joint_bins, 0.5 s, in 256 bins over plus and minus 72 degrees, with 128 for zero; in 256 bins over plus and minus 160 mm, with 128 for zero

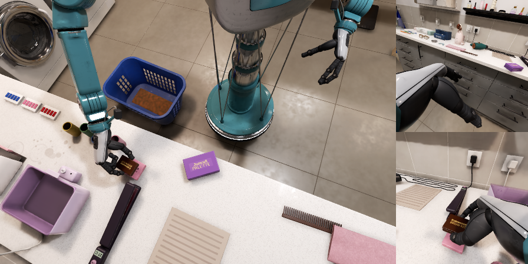R joints -7 78 -39 67 56 10 84, 360 -633 73, 43 36 -83, 63 -77 0, 26, tips 15 18 124, 15 73 125, 6 45 63. L joints -14 40 -34 115 37 -22 48, 290 86 79, -5 -77 -64, -100 3 4, 96, tips 15 12 123, 21 -106 124, 4 -106 125. Torso joints 477. Camera 631 -416 761, -38 6 -92, 37 93 -10

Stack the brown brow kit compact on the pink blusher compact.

137 121 120 120 120 130 132 29 128 128 128 128 128 128 128 128 128 128 128 128 128 128 128 128 255 128 128 128 128 128 128 128 128 128 128
